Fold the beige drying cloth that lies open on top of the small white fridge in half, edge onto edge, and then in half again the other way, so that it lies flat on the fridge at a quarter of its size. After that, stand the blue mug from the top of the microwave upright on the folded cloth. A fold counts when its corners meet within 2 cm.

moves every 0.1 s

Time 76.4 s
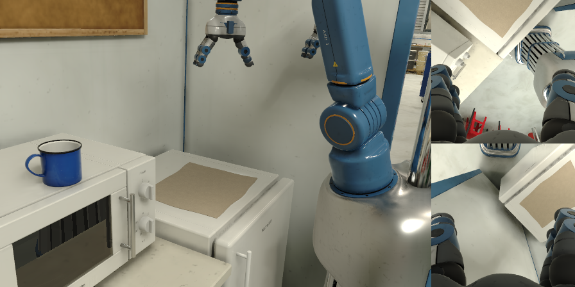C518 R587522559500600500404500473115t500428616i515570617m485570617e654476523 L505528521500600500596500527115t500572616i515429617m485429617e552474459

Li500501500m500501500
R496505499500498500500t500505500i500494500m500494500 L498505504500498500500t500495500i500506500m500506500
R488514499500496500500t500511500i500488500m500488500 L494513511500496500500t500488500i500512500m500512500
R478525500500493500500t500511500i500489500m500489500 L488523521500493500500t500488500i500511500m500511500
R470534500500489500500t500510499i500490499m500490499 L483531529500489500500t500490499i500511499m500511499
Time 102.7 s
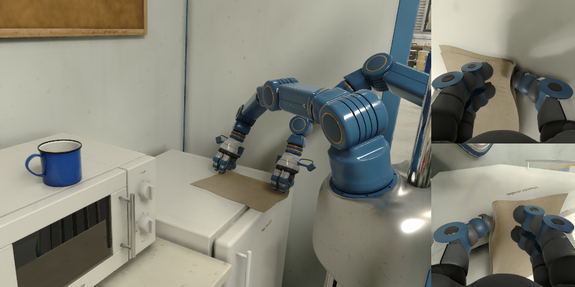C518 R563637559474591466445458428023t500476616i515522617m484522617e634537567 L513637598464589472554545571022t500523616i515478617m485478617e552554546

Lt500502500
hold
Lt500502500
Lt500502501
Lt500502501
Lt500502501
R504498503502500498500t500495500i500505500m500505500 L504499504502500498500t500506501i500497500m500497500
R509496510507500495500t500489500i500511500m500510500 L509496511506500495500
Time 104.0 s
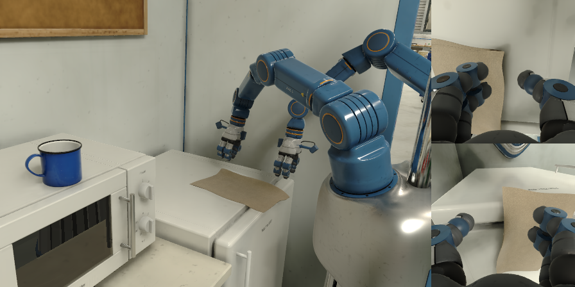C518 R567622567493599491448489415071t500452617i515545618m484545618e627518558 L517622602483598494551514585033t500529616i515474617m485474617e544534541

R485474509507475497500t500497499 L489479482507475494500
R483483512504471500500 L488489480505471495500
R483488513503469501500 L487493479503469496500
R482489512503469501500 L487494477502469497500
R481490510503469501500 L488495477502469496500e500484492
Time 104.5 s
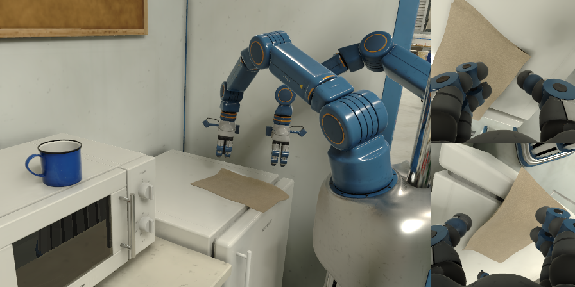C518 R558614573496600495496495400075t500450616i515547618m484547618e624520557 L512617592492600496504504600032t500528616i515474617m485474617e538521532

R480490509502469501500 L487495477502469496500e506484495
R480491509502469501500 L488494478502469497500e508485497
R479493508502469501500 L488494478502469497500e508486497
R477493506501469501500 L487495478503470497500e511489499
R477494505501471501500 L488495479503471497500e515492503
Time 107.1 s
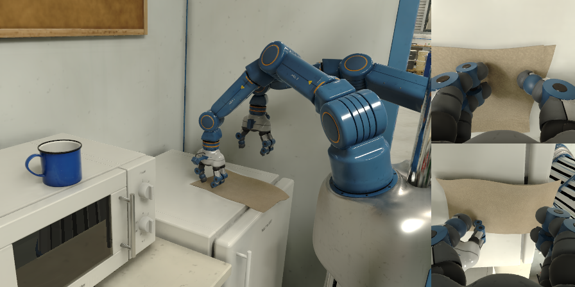C518 R538608578498600495580499439075t500450616i515547618m484548618e609537552 L500638570502600501421501561032t500528616i515474617m485474617e547530541

L500505500
hold
hold
L500502500t500497500i500502500m500502500
L499502501t500495500i500504500m500504500
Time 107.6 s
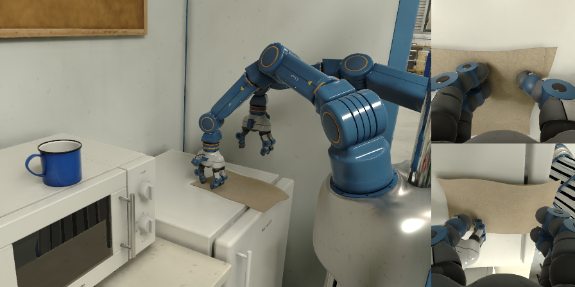C518 R538608578498600495580499439075t500450616i515547618m484548618e609537552 L500639570501600502421500561030t500527616i515474617m485474617e547531541

L498503502t500495500
L498502501t500495500i500504500m500505500
L499502501i500504500m500505500
L499503501i500504500
L499502500t500493497i500505498m500505498
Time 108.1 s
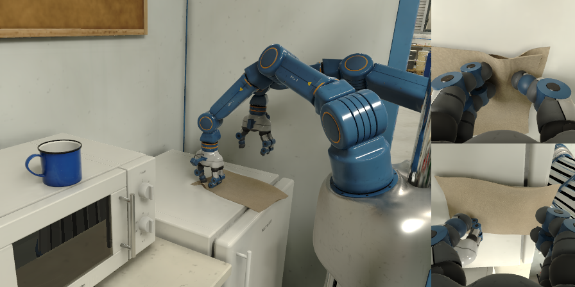C518 R538607578498600495580499439075t500450616i515547618m484548618e609537552 L499639571501600501421500561019t500521616i515479617m485480617e546532541

Lt500487493i500510496m500510495
R500500500 L500499500t500486492i500511495m500511494
L500493500t500491496i500507497m500507497
L500485499t500498499i500502499m500502499
L500480499t500502502i500499501m500499501
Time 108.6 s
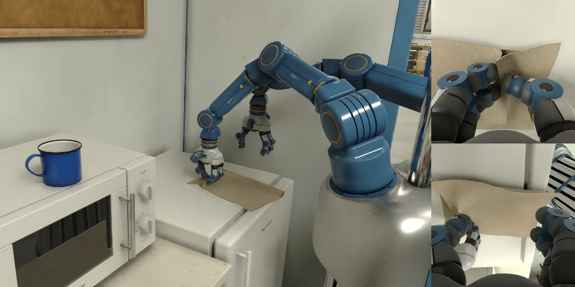C518 R538608578498600495580499439075t500450616i515547618m484548618e609537552 L499635571502600502421500561000t500510610i515486614m485488614e547530541

L500478500t500504503i500498502m500498502
L500480500t500505503i500497502m500497502
L500487500t500504503i500497502m500497502
Lt500503502
Lt500506503i500497502m500495502
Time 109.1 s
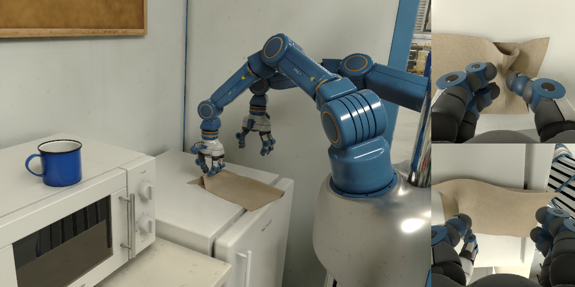C518 R538608578498600495580499439075t500450616i515547618m484548618e609537552 L499628571502600501421500561008t500515614i515484616m485485616e548524540

Lt500506502
hold
hold
hold
hold
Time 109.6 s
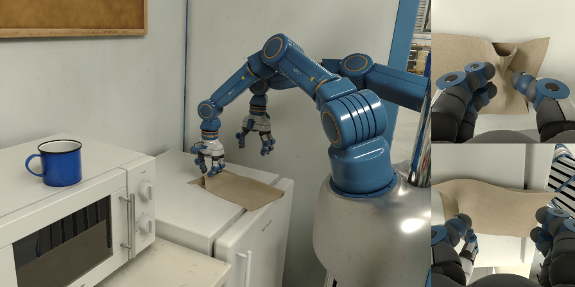C518 R538608578498600495580499439075t500450616i515547618m484548618e609537552 L499628571502600501421500561017t500521616i515482617m485481617e548524540

hold
hold
hold
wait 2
L497504500500502500500
L494509501500504500500
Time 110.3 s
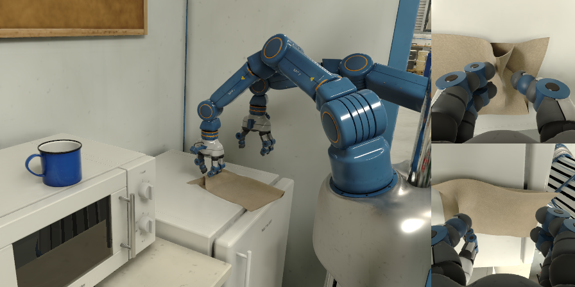C518 R538608578498600495580499439075t500450616i515547618m484548618e609537552 L498629571502600501421500561017t500521616i515482617m485481617e548525540

L493511502500505500500
L494511502500504500500
L495510502
L495510501500501500500
L496509500
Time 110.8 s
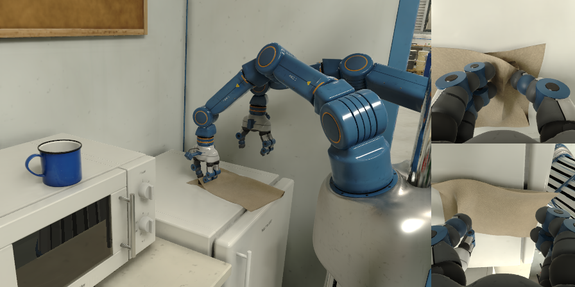C518 R538608578498600495580499439075t500450616i515547618m484548618e609537552 L495635572502600501425501566017t500521616i515482617m485481617e544532540

L497508500
L498505500
hold
hold
hold
hold
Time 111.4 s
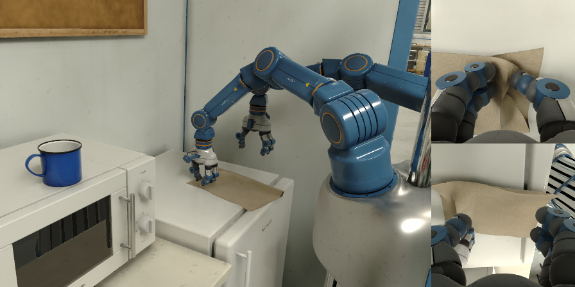C518 R538608578498600495580499439075t500450616i515547618m484548618e609537552 L494637573502600501425501566017t500521616i515482617m485481617e543534540

L499500501t500503500i500497500m500497500
L498500502t500508500i500491500m500492500
L498500502t500513500i500486500m500487500
L498500501
L498499501t500508500
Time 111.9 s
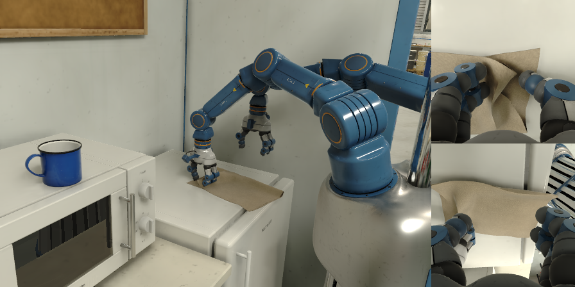C518 R538608578498600495580499439075t500450616i515547618m484548618e609537552 L493638574502600501425501566039t500532616i515470617m485470617e543535540

L498499501
L498497500
L499495500
L500489500
L500484499
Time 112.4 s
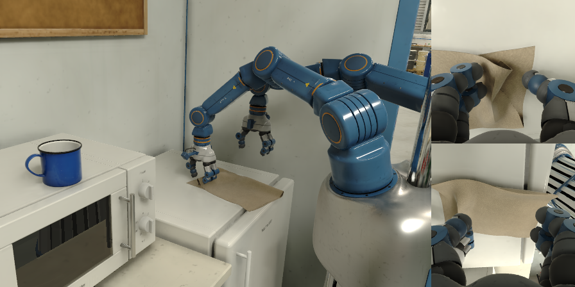C518 R538608578498600495580499439075t500450616i515547618m484548618e609537552 L492634574502600501425501566045t500535616i515467617m485468617e543534540

L501477498
L503475498
L503483498
hold
hold
